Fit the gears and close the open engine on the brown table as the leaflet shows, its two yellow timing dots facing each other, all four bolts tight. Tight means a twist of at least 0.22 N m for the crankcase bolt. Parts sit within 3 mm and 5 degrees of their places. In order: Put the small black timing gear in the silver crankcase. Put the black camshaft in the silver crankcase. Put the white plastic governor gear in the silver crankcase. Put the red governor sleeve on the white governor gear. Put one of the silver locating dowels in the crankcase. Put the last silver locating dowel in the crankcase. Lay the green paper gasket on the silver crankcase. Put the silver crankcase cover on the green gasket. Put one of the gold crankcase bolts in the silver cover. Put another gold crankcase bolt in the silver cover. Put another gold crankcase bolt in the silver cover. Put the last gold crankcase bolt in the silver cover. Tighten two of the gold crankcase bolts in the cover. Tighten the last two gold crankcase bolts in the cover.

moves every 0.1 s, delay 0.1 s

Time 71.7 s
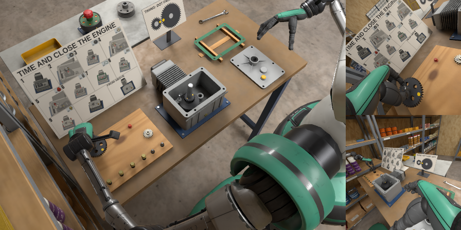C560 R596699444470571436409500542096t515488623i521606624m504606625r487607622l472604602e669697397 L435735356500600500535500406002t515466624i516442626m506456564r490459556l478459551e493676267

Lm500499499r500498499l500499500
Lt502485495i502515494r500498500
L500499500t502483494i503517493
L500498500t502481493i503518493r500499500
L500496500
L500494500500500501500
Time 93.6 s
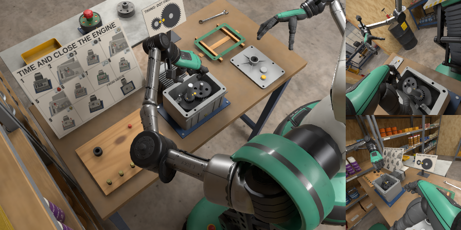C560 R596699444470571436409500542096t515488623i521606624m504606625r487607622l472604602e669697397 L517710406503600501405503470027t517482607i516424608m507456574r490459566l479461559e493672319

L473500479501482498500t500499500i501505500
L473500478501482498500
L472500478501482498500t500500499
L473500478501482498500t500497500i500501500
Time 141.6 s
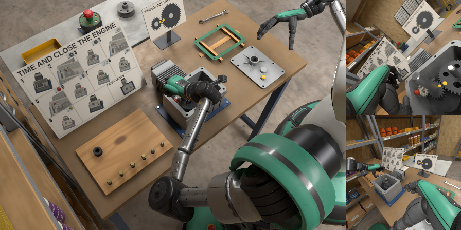C560 R596699444470571436409500542096t515488623i521606624m504606625r487607622l472604602e669697397 L504728402470595506564524427022t517480607i517430608m506456574r490460566l479461559e505696300

L502508501500499505500i501504500
Lt500495500i500503500
L500501500500500501500t499504499i500503499
Lt500503500i500501500
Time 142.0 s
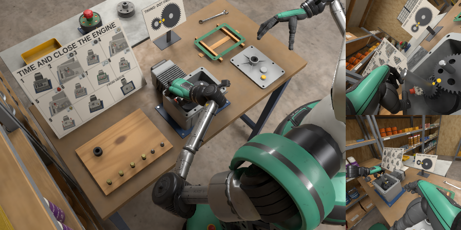C560 R596699444470571436409500542096t515488623i521606624m504606625r487607622l472604602e669697397 L505732402462592504563529428009t517470607i518436608m506456574r490460566l479461559e507697302

Lt500501500
Lt501498499i501503499m500500499l500500499
Lt500496500i500501500m500500501l500500501
L500501500t500498499i500502499m500501500l501500500
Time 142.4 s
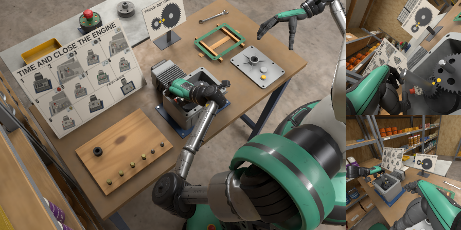C560 R596699444470571436409500542096t515488623i521606624m504606625r487607622l472604602e669697397 L504732402462592505563530428009t517471606i518438608m506456574r490460566l479461559e507697302

L500503500t500499500i499499500m500500501l500500501
L500505500t500499500
L501505500
L501505500
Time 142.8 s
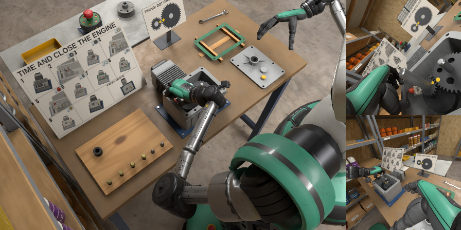C560 R596699444470571436409500542096t515488623i521606624m504606625r487607622l472604602e669697397 L504733402462592504563530428007t517469606i518437608m506457574r490460566l479461560e507697302

L501505500
L500505500
L500504500
L500504500
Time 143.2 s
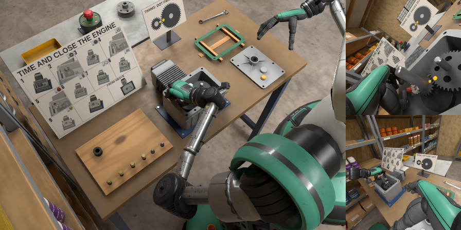C560 R596699444470571436409500542096t515488623i521606624m504606625r487607622l472604602e669697397 L505735402462592505562530428007t517469606i518437608m506456575r490460566l479461560e508698302

L500504499
L500504499
hold
hold
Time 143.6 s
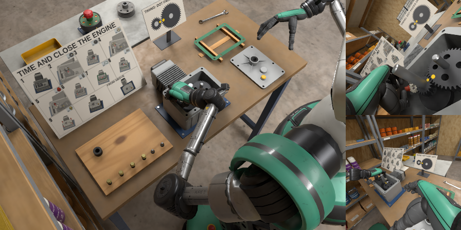C560 R596699444470571436409500542096t515488623i521606624m504606625r487607622l472604602e669697397 L505737402462592504563529428007t517469606i518437608m506456575r490460566l479461560e508698301

hold
L500500500
L500501500
L500502500
L500503500
L500503500
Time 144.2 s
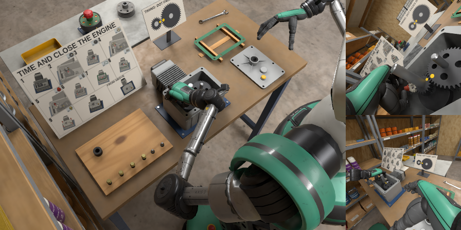C560 R596699444470571436409500542096t515488623i521606624m504606625r487607622l472604602e669697397 L505738402462592504563530428007t517469606i518437608m506456575r490460566l479461560e508698301

L500503500
L500503500
L500503500
hold
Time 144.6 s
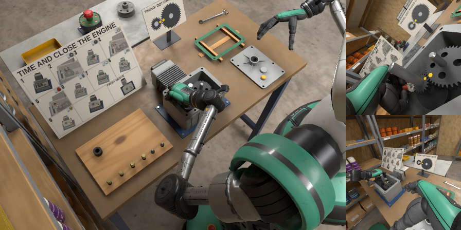C560 R596699444470571436409500542096t515488623i521606624m504606625r487607622l472604602e669697397 L505739402462592505562530428007t517469606i518437608m506456575r490460566l479461560e509699301

L500501500
L500500500
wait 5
L499500500
L499500499t500498500i500502500
Lt500495500i500505500
hold
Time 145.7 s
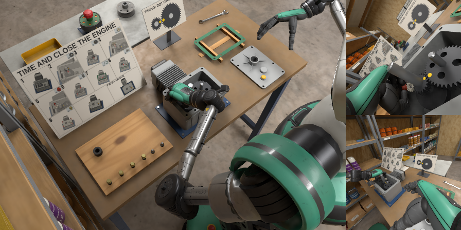C560 R596699444470571436409500542096t515488623i521606624m504606625r487607622l472604602e669697397 L505739402462592505562530428005t517468606i518438608m506456574r490460566l479461560e509699301

Li500505500
Li500505500
Lt500502499i500502499l500500499
Lt501499498i501503498m500500498r500500498l500500498
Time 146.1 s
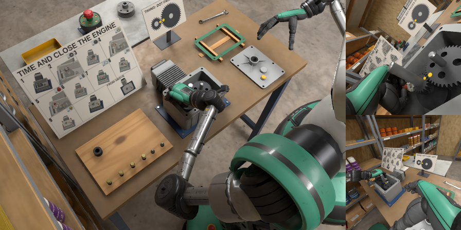C560 R596699444470571436409500542096t515488623i521606624m504606625r487607622l472604602e669697397 L505739402462592505563530428000t517465607i518442609m506456574r490460566l479461560e509699301

Lt501498498i501504497m500500497r500500497l501500497
Lt500496499i501505498m500500497
Lt500496498m500500497r500500497l501499497
Lm500500497r500500497
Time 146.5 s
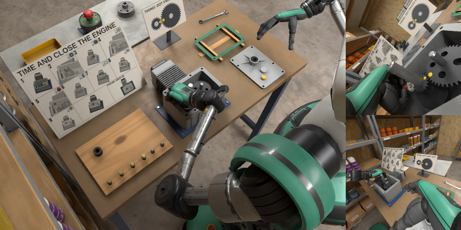C560 R596699444470571436409500542096t515488623i521606624m504606625r487607622l472604602e669697397 L504739402462592504563530428001t518465606i519443608m506456572r490460563l479461557e509699301

Lm500500497r500500497l500500498
Lm500500497r500500497l500500498
hold
Lm500500497r500499498l500499498
hold
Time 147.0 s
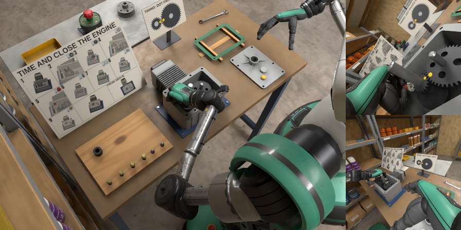C560 R596699444470571436409500542096t515488623i521606624m504606625r487607622l472604602e669697397 L505739402462592505563530428001t518465606i519443608m506456566r491460558l479460553e509699301

Lm500500497r499499498l500499498
L500500500
L500499501
L501497501m500499499r500498499l500499499
L501496501
hold
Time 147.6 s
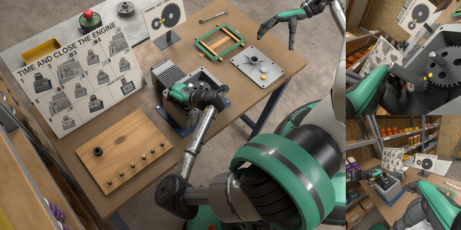C560 R596699444470571436409500542096t515488623i521606624m504606625r487607622l472604602e669697397 L505738402462592504563529428001t518466606i519443608m506456563r490458556l478458551e509699301

L500498500
L500499500
hold
hold
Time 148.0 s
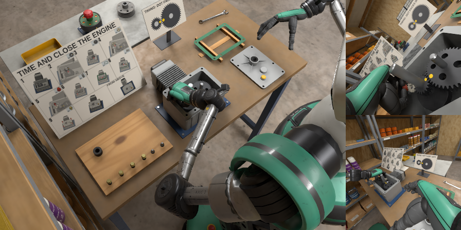C560 R596699444470571436409500542096t515488623i521606624m504606625r487607622l472604602e669697397 L505738402462592505563530428002t518466606i519443608m506455563r490457556l478458551e509699301

L500499500
L500497500
L500494500
L500492500
L500489500
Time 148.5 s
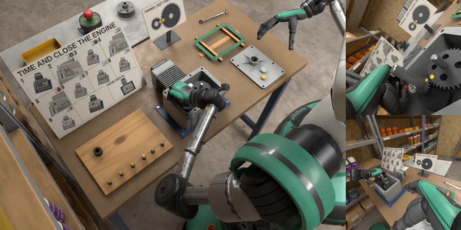C560 R596699444470571436409500542096t515488623i521606624m504606625r487607622l472604602e669697397 L505736402462592505562530428002t518466606i519443608m506455563r490457556l478458551e508698302

L500485500
L499482499
L499481499
L496483497
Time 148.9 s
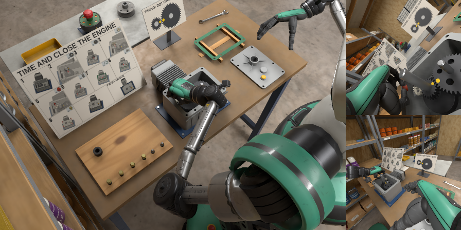C560 R596699444470571436409500542096t515488623i521606624m504606625r487607622l472604602e669697397 L505730402462592505562530428001t518466606i519443608m506455563r490457556l478458551e507697302

L492485494
L486490489499499499500
L481494485
L478499482498500500500e486491481
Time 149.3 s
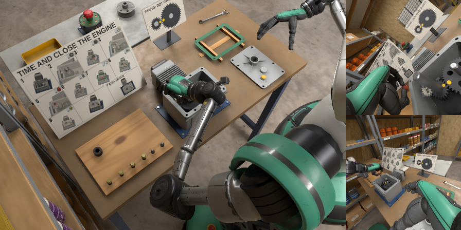C560 R596699444470571436409500542096t515488623i521606624m504606625r487607622l472604602e669697397 L502725400462592504563529428001t518466606i519443608m506455563r490457556l478458551e505696300

L475502481497501502500e485489479
L471509480493502504500e487488481
L467515478488503505500
L466520477485504507500
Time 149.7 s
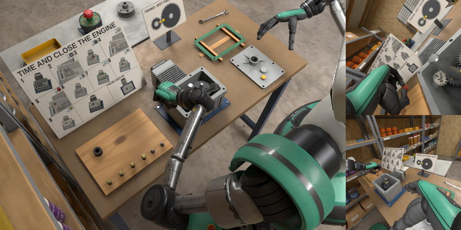C560 R596699444470571436409500542096t515488623i521606624m504606625r487607622l472604602e669697397 L492726392460592500562527426001t518466606i519443608m506455563r490457556l478458551e500692292

L466522477483504508500
L466523477483504508500
L466523478483504507500
L468523480486504507500
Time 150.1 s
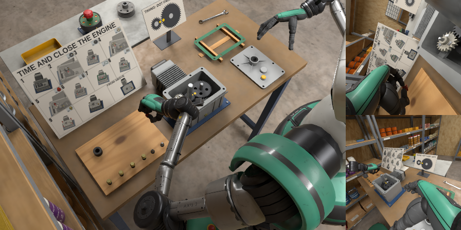C560 R596699444470571436409500542096t515488623i521606624m504606625r487607622l472604602e669697397 L478735382451585482555515418001t518466606i519443608m506455563r490457556l478458551e497688287

L472523482488503506500
L479524484492502504500e497496495
L484524487
L487523490
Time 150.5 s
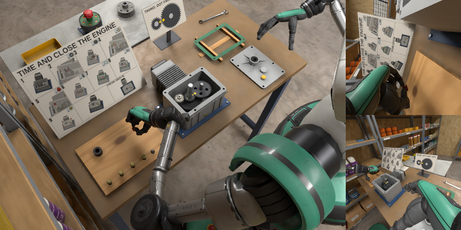C560 R596699444470571436409500542096t515488623i521606624m504606625r487607622l472604602e669697397 L466744373444577470551504414001t518466606i519443608m506455563r490457556l478458551e495686284

L490521491500500500500t500495499i501505497
L493515494
L496510496
L498504498
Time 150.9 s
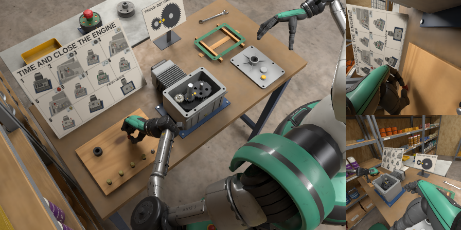C560 R596699444470571436409500542096t515488623i521606624m504606625r487607622l472604602e669697397 L462752370443577469551503414001t518466607i519443608m506455563r490457556l478458551e496687283

hold
hold
hold
L500500500
L500502500
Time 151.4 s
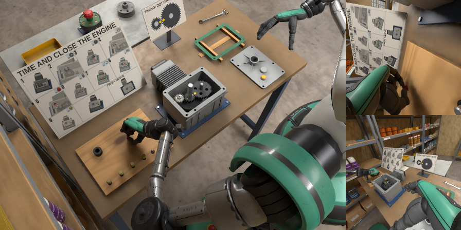C560 R596699444470571436409500542096t515488623i521606624m504606625r487607622l472604602e669697397 L461754369443577470551503414001t518466607i519443608m506455563r490457556l478458551e496687283

L500504500
L500505500
L500504500
L500504500
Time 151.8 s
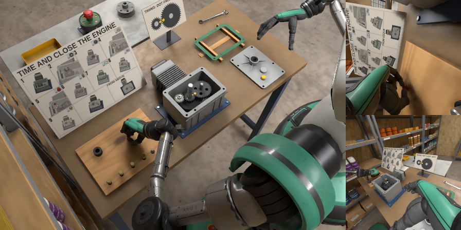C560 R596699444470571436409500542096t515488623i521606624m504606625r487607622l472604602e669697397 L461755369443577470551503414001t518466607i519443608m506455563r490457556l478458551e496687283

L500503500
L500503500
L500499500
hold
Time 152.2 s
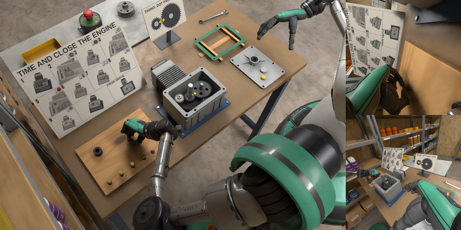C560 R596699444470571436409499542096t515488623i521606624m504606625r487607622l472604602e669697397 L461756369443577470551503414001t517466607i519443608m506455563r490457556l478458551e497688283

Lt501494496i501504498
hold
hold
hold
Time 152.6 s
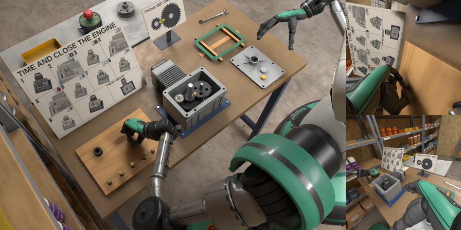C560 R596699444470571436409500542096t515488623i521606624m504606625r487607622l472604602e669697397 L461756369443577470551503414001t518465606i519443608m506455563r490457556l478458551e497688283

L500500500t500497499i500503499
Lt500499500i500501500
Lt500501500i500499500
Lt500502500i500498500
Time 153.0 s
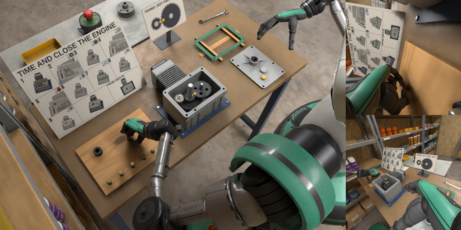C560 R596699444470571436409500542096t515488623i521606624m504606625r487607622l472604602e669697397 L461756369443577470551503414001t518465607i519443608m506455563r490457556l478458551e497688283

Lt500503501i500497500
Lt500507502i499493500m500501504r500501504l500502503
Lt500508501i499491500m500502507
Li498493500m500502507r500502507l501502506
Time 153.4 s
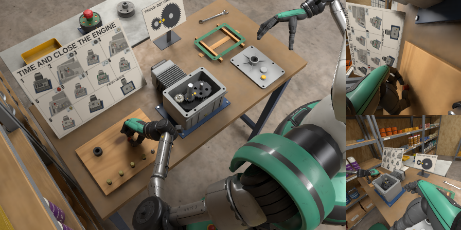C560 R596699444470571436409500542096t515488623i521606624m504606625r487607622l472604602e669697397 L461756369443577470551503414011t518472608i518435608m506457567r490458559l478460553e497688283

Lt499502499m500500506l501500504
Lt499500499m500499505r500500503l500500502
L500499499r500500502l500500502
L500497499r500500502
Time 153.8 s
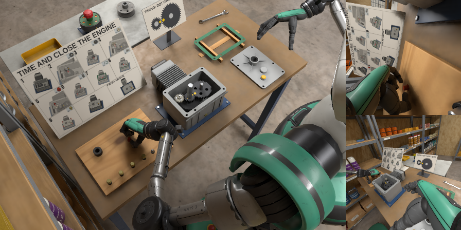C560 R596699444470571436409500542096t515488623i521606624m504606625r487607622l472604602e669697397 L461756369443577470551503414015t517474607i517432608m506457574r490459564l478460557e497688283

L500495500
L500493500500501499500r500500501l500500501
L500492500501502498500
L500492500503503494500
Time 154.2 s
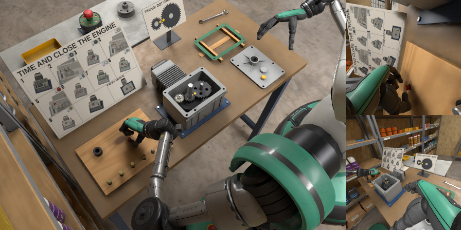C560 R596699444470571436409500542096t515488623i521606624m504606625r487607622l472604602e669697397 L461754369444577470550503413015t517474607i517432608m506456574r490459565l478460559e496687283

L500494499504504491500r500500501
L499497499505506488500l501501501
L500500499506508486500
L500500499507509484500
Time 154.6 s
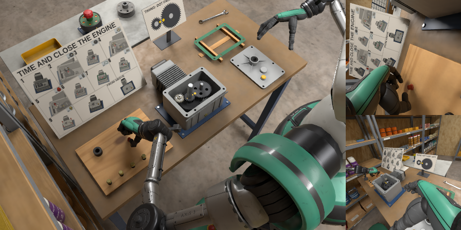C560 R596699444470571436409500542096t515488623i521606624m504606625r487607622l472604602e669697397 L462752370454587481543502410015t517474607i517432608m506456574r490459566l479461560e494682276

L499500499507509483500
L499501499507508484500
L499501500508508484500
L499501500508509484500
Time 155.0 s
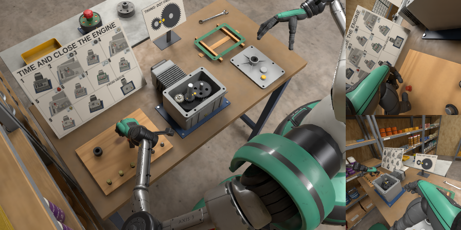C560 R596699444470571436409500542096t515488623i521606624m504606625r487607622l472604602e669697397 L462753370471595493534503406015t517474607i517432608m506456574r490459566l479461560e492677272

L498501499507509484500
L499502499506508485500
L499501500506506487500
L499500500504504491500
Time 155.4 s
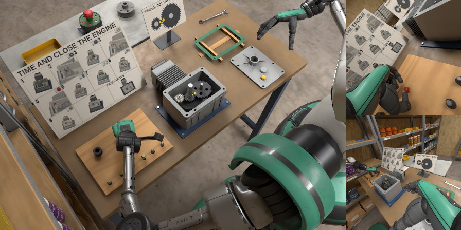C560 R596699444470571436409500542096t515488623i521606624m504606625r487607622l472604602e669697397 L463754370491599505523507403015t517474607i517432608m506456574r490459566l479461560e489672270

L500500500503503494500
hold
hold
hold
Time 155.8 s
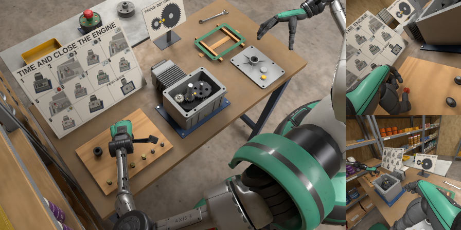C560 R596699444470571436409500542096t515488623i521606624m504606625r487607622l472604602e669697397 L463754370498600509520509403015t517474607i517432608m506456574r490459566l479461560e488670271

L499501499
L499504499
L499506499
L499508499
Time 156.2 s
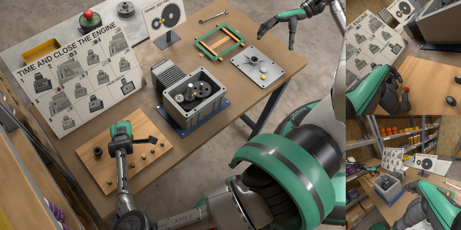C560 R596699444470571436409500542096t515488623i521606624m504606625r487607622l472604602e669697397 L462755370498600509521509403015t517474607i517432608m506456574r490459566l479461560e488670271

L499508499
L499507500
L500505500
L500503500
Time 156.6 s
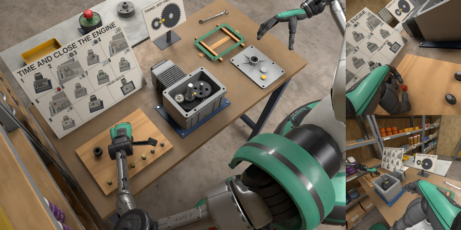C560 R596699444470571436409500542096t515488623i521606624m504606625r487607622l472604602e669697397 L462758370498600509520509403015t517474607i517432608m506456574r490459566l479461560e489672272

hold
hold
L500500500
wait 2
L500501500
L500502500500499500500
L500503500
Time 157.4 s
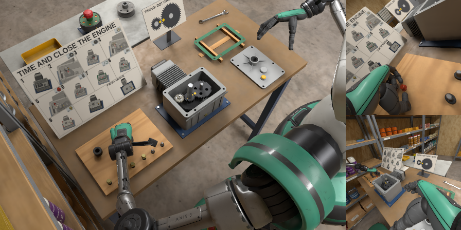C560 R596699444470571436409500542096t515488623i521606624m504606625r487607622l472604602e669697397 L462759370498600509521509403015t517474607i517432608m506456574r490459566l479461560e489672272

hold
L500502500t501500500
L500501500
Lt501495501i501506500
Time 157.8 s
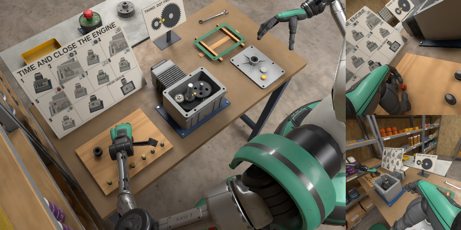C560 R596699444470571436409499542096t515488623i521606624m504606625r487607622l472604602e669697397 L462759370498600509521509403015t517474606i517432608m506456574r490459566l479461560e489672272

hold
Li501506499
Lt500498500i500506499
Li500505500
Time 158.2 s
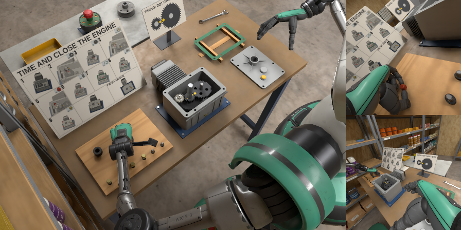C560 R596699444470571436409499542096t515488623i521606624m504606625r487607622l472604602e669697397 L462759370498600509521509403006t517469606i518439608m506456574r490459566l479461560e489672272

Lt500498500i500505500
Lt500497500i500505500
Lt501500500i500501499
Lt501497498i501503497m500500498r500500498l500499498
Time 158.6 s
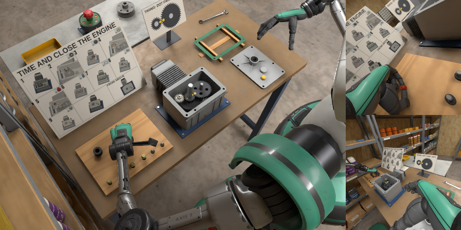C560 R596699444470571436409500542096t515488623i521606624m504606625r487607622l472604602e669697397 L462759370498600509521509403004t517468607i518442609m506456574r490459566l479461560e489672272

L500501500t501496498i501505497m500500497r500500497l501500497
Lm500500497r500500497l501500497
Lm500500497r500500497l501500497
Lm500500497r500500497
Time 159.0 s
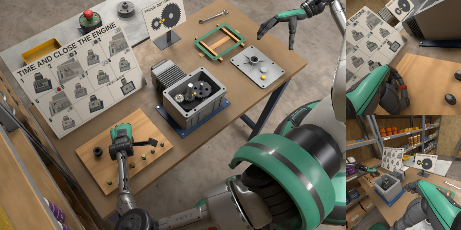C560 R596699444470571436409500542096t515488623i521606624m504606625r487607622l472604602e669697397 L462759370498600509521509403004t518467606i518441608m506456571r490460563l479461557e489672272

Lm500500497r500500497l500500498
Lm500500497r500500497l500500498
hold
Lm500500497r500499497l500499498
L500500500
L500499500
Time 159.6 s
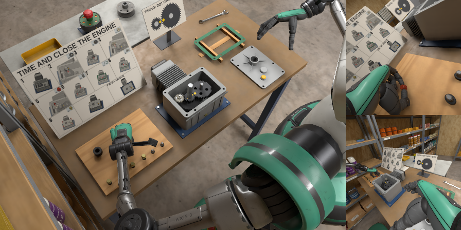C560 R596699444470571436409500542096t515488623i521606624m504606625r487607622l472604602e669697397 L462759370498600509521509403004t518467606i518441608m506456566r491460559l479460553e489672272

L500498500t500497498m500499498r499499499l500499499
L500496500
L500492500
L501487501r500499499l500499499
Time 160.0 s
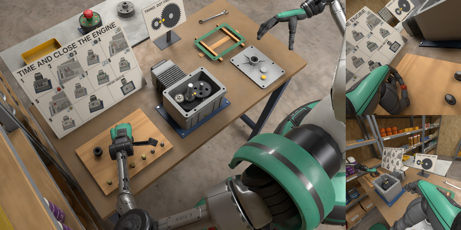C560 R596699444470571436409500542096t515488623i521606624m504606625r487607622l472604602e669697397 L462758370498600509521509403004t518467607i518442608m506455563r490458557l479459552e489672272

L503482503
L510477508
L518472513
L526469519
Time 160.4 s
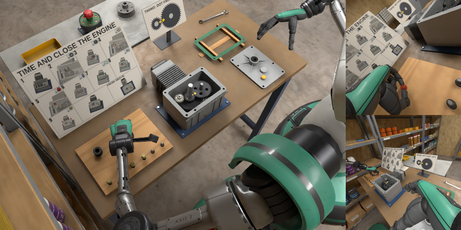C560 R596699444470571436409500542096t515488623i521606624m504606625r487607622l472604602e669697397 L465750372498600509521509403004t518467607i518442608m506455563r490458556l478458551e488669270

L530468522
L534467526
L535467527
L535469527
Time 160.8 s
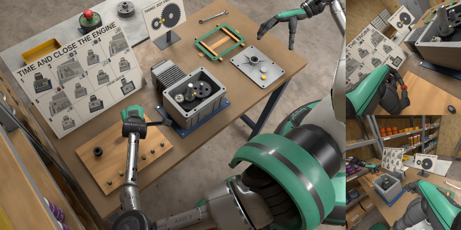C560 R596699444470571436409500542096t515488623i521606624m504606625r487607622l472604602e669697397 L475739380498600509521509403004t518467607i518442608m506455563r490458556l478458551e488669271

L534475525
L537482527e500509526
L540489530t499498498i501505497
L541497531t499500498i501503498m500500501r500500501l501501501
